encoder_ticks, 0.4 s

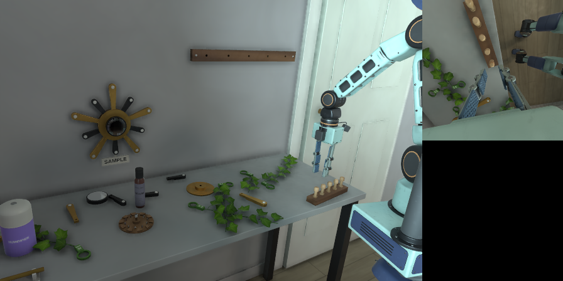R joints 14 15 28 125 -10 43 -88, 400 70 147, 0 0 -100, -95 -31 0, 35. Torso joints 393. Base. Camera -587 801 635, 91 -26 -32, -25 -97 5
2207,2214,2361,3466,1933,2535,1048,35,393,0,0,2048

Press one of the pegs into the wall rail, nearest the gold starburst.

2193,2253,2354,3483,1894,2483,1045,35,393,0,0,2048
